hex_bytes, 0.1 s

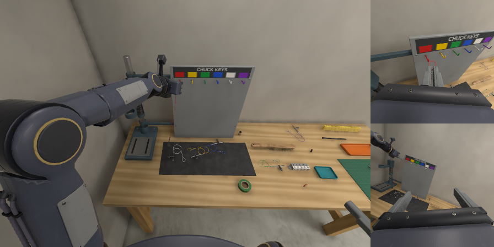R 385 312 120, -18 7 98, 90 -38 19, 110. L -36 347 608, 35 45 82, 92 0 -40, 5. Base. Head 0 44. Camera 792, 0 69 72, 100 0 0

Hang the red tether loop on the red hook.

7FE8028058008008000008017DA853804873804FFE800800800800800
